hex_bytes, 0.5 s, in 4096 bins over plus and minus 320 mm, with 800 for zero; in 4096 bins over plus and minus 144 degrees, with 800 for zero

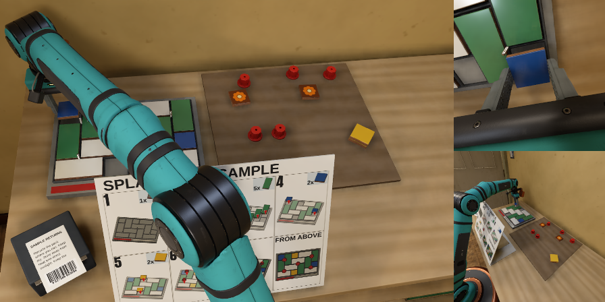R -344 826 723, 7 100 5, -99 8 -15, 49. Base. Camera 884, 5 81 59, 100 -6 0

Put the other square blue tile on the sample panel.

80A8098508018087FFA29800800800
